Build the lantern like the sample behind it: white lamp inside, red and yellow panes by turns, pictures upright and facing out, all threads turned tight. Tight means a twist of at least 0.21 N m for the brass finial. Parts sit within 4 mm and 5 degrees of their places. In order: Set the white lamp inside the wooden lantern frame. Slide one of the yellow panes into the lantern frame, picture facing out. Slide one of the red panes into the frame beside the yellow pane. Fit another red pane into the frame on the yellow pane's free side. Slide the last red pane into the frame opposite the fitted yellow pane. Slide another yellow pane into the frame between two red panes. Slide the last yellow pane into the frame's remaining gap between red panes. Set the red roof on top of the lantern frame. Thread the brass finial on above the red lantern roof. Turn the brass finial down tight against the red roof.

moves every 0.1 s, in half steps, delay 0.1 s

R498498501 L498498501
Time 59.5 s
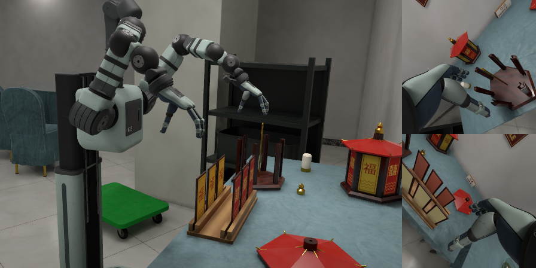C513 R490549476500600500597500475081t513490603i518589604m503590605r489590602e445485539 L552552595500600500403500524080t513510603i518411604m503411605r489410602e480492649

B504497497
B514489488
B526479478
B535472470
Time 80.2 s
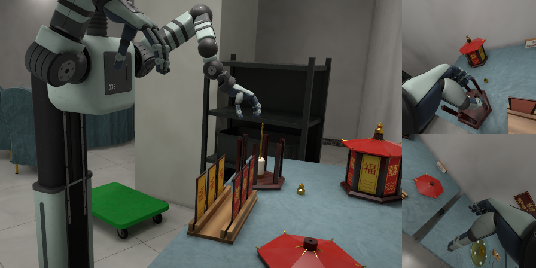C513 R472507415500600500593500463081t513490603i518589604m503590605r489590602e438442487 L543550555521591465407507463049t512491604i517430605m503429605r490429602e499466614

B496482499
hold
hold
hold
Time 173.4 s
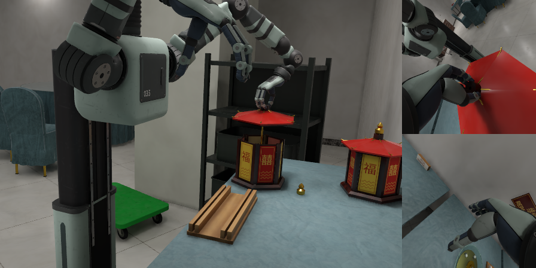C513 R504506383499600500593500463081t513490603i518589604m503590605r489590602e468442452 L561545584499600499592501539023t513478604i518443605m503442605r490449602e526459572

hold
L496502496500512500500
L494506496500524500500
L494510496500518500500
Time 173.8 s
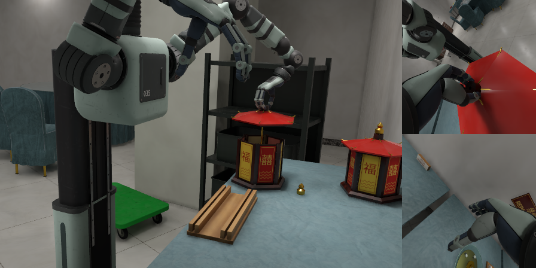C513 R504506384499600500593500463081t513490603i518589604m503590605r489590602e468442452 L561546583499600499594501533023t513478604i518443605m503442605r490449602e527459571

L496512498
L496516500
L496516500
L496510500500500500500
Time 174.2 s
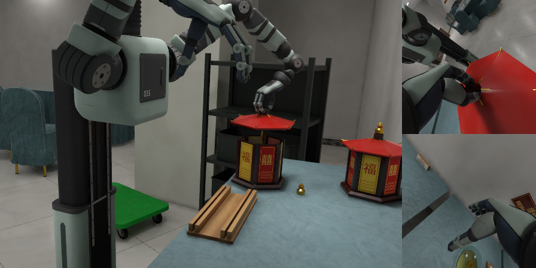C513 R504506383499600500593501463081t513490603i518589604m503590605r489590602e468442452 L561550583499600499596501528023t513478604i518443605m503442605r490449602e529461568

hold
hold
hold
L496518498
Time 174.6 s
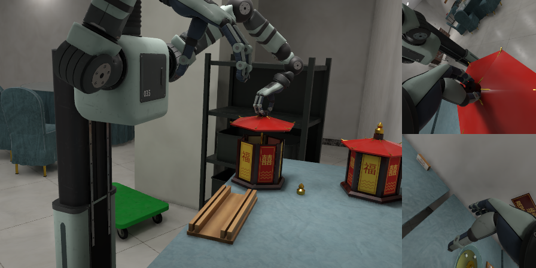C513 R504506383499600500593500463081t513490603i518589604m503590605r489590602e468442452 L561551583499600499596502528023t513478604i518443605m503442605r490449602e530462568

L498538498
L498548500
L498544500e526536499
L496538498500500500500e522532496
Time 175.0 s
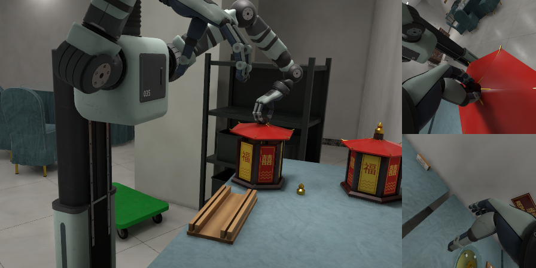C513 R504506384499600500593500463081t513490603i518589604m503590605r489590602e468442452 L561559583498600499596502528023t513478604i518443605m503442605r490449602e533466568

L496526496
L496512496
hold
hold
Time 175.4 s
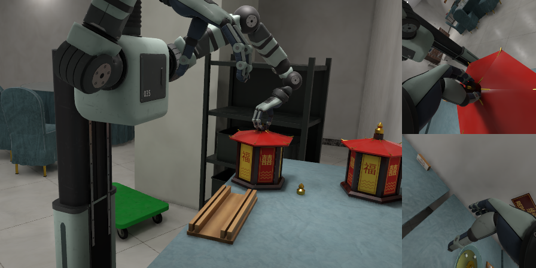C513 R504506384499600500593500463081t513490603i518589604m503590605r489590602e468442452 L561564583498600499596502528023t513478604i518443605m503443605r490449602e536470568

hold
L496498498t500485496i499509498m501507498
Lt500495499i500503499m500502499
Lt500501500i500499500m500499500
Lr500499500
Li500499500m500499500r500498500
Lt500501500i500499500m500499500r500498500
Lt500502500i500497500m500497500r500496500
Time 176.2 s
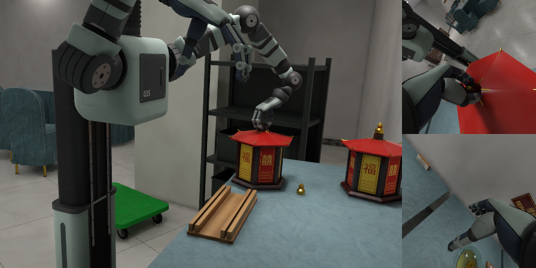C513 R504506383499600500593500463081t513490603i518589604m503590605r489590602e468442452 L561564583498600499596502528027t513481604i518442605m503441605r490448602e536470568

Lt500507500i500493500m500494500r500491500
Lt500509500i500491500m500491500r500488500
Lt500510500i500490500m500490500r500485500
Lm500494500r500489500
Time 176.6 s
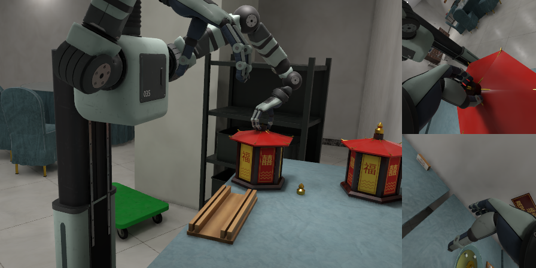C513 R504506383499600500593500463081t513490603i518589604m503590605r489590602e468442452 L561564583498600499596502528042t513488604i518434605m503433605r490437602e536470568

hold
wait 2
L498496500
L498476498
L498452496500496500500
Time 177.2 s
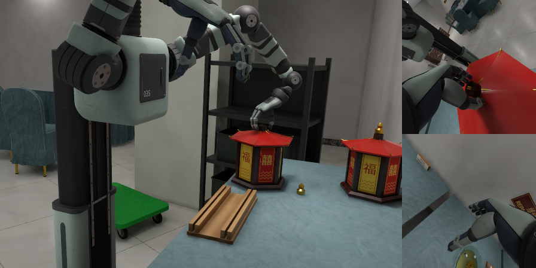C513 R504506383499600500593500463081t513490603i518589604m503590605r489590602e468442452 L561564583498600499596502528051t513493604i518429605m503429605r489429602e536470568

L498426486500482500500
L499410474500466500500
L501414458500446500500
L505428444500426500500
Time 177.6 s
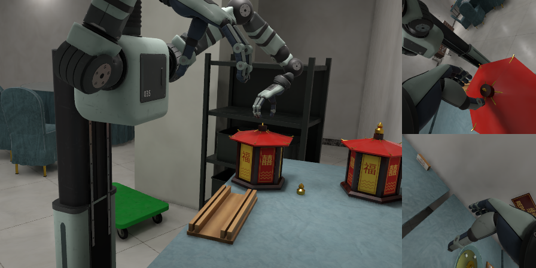C513 R504506383499600500593501463081t513490603i518589604m503590605r489590602e468442452 L561550580499600499591502541051t513493604i518429605m503429605r489429602e528462572

L507440438500416500500e436484575
L505452438500418500500
L505458444500426500500
L503466452502438500500e455486525
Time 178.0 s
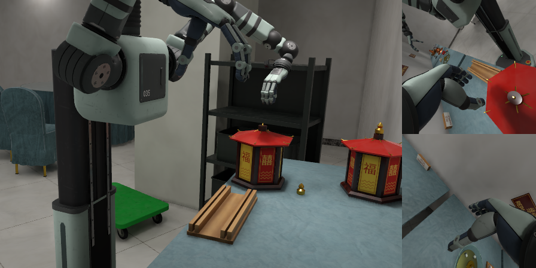C513 R504506384499600500593500463081t513490603i518589604m503590605r489590602e468442452 L563537568500600498553502585051t513493604i518429605m503429605r489429602e514457587

L503466452502438500500e468470485
L505462446500428500500e475448441
L505456436500418500500e472436409
L503454434500416500500e466440389
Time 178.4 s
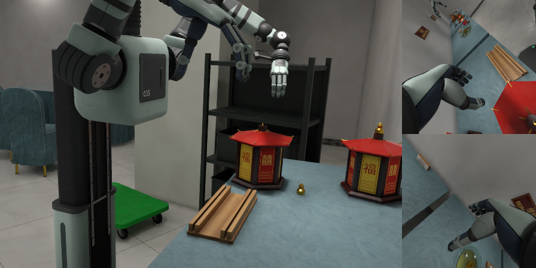C513 R504506384499600500593500463081t513490603i518589604m503590605r489590602e468442452 L565529557500600500506500600051t513493604i518429605m503429605r489429602e506449584

L503452434498414500500e461446373
L505454434498416500500e455460363
L507456438500416500500e451476349
L507460440500418502500e447494347
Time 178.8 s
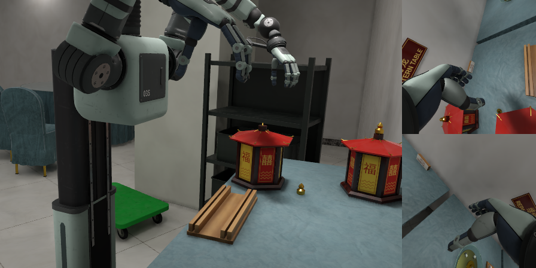C513 R504506383499600500593500463081t513490603i518589604m503590605r489590602e469442452 L567519543501600500446501584051t513493604i518429605m503429605r489429602e497438557

L505466444500426500500e449508367
L503482458500444500500e460514405
L503494476500462500500e475514439
L502500492498480500500
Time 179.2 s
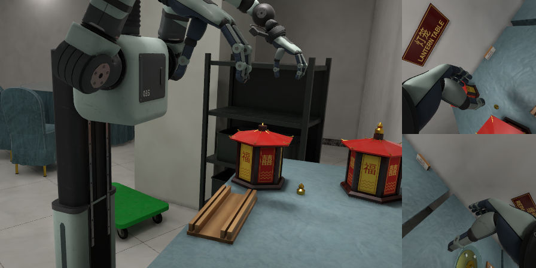C513 R504506383499600500593500463081t513490603i518589604m503590605r489590602e469442452 L568512531500600500410500545051t513493604i518429605m503429605r489429602e486438529

L500500502
hold
hold
hold
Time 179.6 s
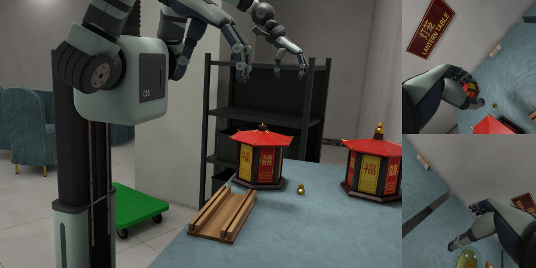C513 R504506383499600500593500463081t513490603i518589604m503590605r489590602e468442452 L569512529500600499407501536051t513493604i518429605m503429605r489429602e484439526

hold
hold
hold
hold
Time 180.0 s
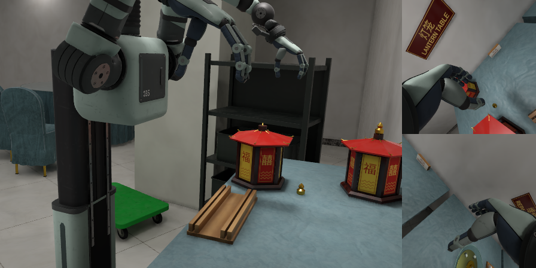C513 R504506383499600500593500463081t513490603i518589604m503590605r489590602e468442452 L568512529500600499407501537051t513493604i518429605m503429605r489429602e484439526

B500501502
B500503508
B499505517
L500500506 B498508526
